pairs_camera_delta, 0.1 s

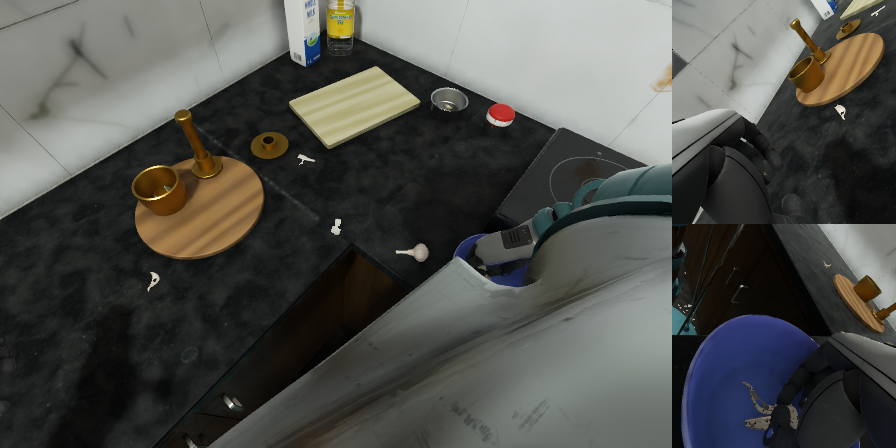R 270 92 609, 3 54 84, -100 -4 6, 0, tips 17 37 106, 19 52 107, 6 43 68. L -412 206 417, -4 39 92, 18 91 -37, 18, tips 17 -24 106, 17 -70 108, 6 -44 74. Base. Head -37 57. Camera 584, 0 -54 -84

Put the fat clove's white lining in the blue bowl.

R: position x=+0 y=+1 z=+1 rotation rx=+0.0 ry=+0.1 rz=-0.1 grip=+1 thumb thumb_x=+0 thumb_y=-2 thumb_z=+0 index index_x=+0 index_y=+1 index_z=+0 middle middle_x=+0 middle_y=+0 middle_z=+1 | L: position x=+0 y=+0 z=+0 grip=+1 thumb thumb_x=+0 thumb_y=+0 thumb_z=+0 index index_x=+0 index_y=+0 index_z=-1 middle middle_x=+0 middle_y=+0 middle_z=+0 | base forward=+0 left=+0 turn_left=+0.0
